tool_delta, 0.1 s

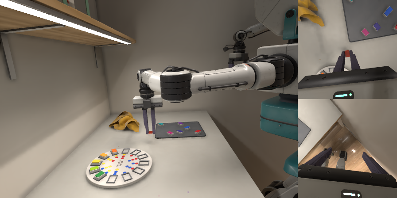R 536 168 1104, 0 100 0, 85 0 52, 128. L -18 326 796, 1 100 0, 100 -1 -10, 19. Camera 1165, -2 21 98, 100 8 0

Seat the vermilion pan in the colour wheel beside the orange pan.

R500500500500500500500 L464464500501499501494
